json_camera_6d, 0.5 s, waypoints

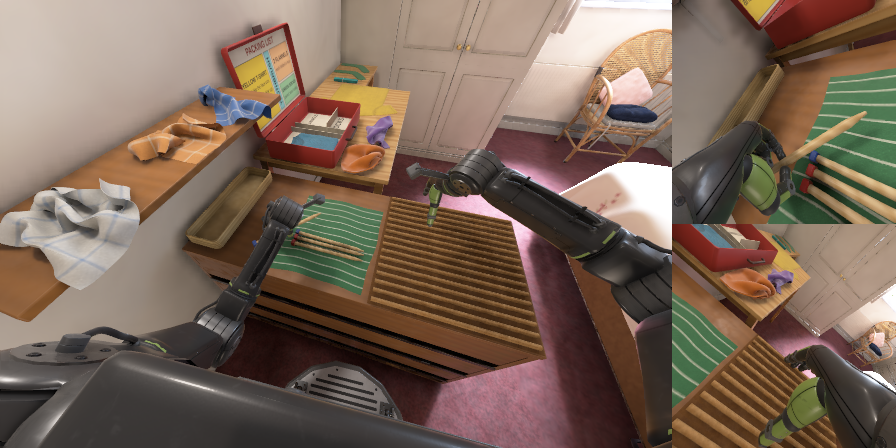R 259 -49 624, 0 64 77, 21 -75 63, 96, tips 15 -12 123, 21 106 124, 4 106 125, -13 107 122, -28 104 102. L -164 25 738, 0 64 77, 58 63 -52, 1, tips 17 -34 106, 18 -57 108, 7 -44 64, -10 -42 57, -22 -41 52. Base. Head 12 50. Camera 1315, 0 -64 -77
{"right": {"position": [0.259, -0.049, 0.624], "rotation": [-0.978, -0.158, 0.134, 0.207, -0.749, 0.629], "gripper": 0.096, "thumb": [0.015, -0.012, 0.123], "index": [0.021, 0.106, 0.124], "middle": [0.004, 0.106, 0.125], "ring": [-0.013, 0.107, 0.122], "little": [-0.028, 0.104, 0.102]}, "left": {"position": [-0.164, 0.025, 0.738], "rotation": [0.818, -0.443, 0.367, 0.576, 0.632, -0.519], "gripper": 0.001, "thumb": [0.017, -0.034, 0.106], "index": [0.018, -0.057, 0.108], "middle": [0.007, -0.044, 0.064], "ring": [-0.010, -0.042, 0.057], "little": [-0.022, -0.041, 0.052]}, "base": [0.000, 0.000, 0.000], "head": [0.208, 0.872]}

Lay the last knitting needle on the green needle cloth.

{"right": {"position": [0.259, -0.049, 0.624], "rotation": [-0.978, -0.158, 0.134, 0.207, -0.749, 0.629], "gripper": 0.096, "thumb": [0.015, -0.012, 0.123], "index": [0.021, 0.106, 0.124], "middle": [0.004, 0.106, 0.125], "ring": [-0.013, 0.107, 0.122], "little": [-0.028, 0.104, 0.102]}, "left": {"position": [-0.083, 0.046, 0.723], "rotation": [1.000, -0.022, 0.016, 0.027, 0.780, -0.625], "gripper": 0.000, "thumb": [0.017, -0.037, 0.105], "index": [0.019, -0.052, 0.106], "middle": [0.007, -0.044, 0.064], "ring": [-0.010, -0.042, 0.057], "little": [-0.022, -0.041, 0.052]}, "base": [0.000, 0.000, 0.000], "head": [0.206, 0.872]}
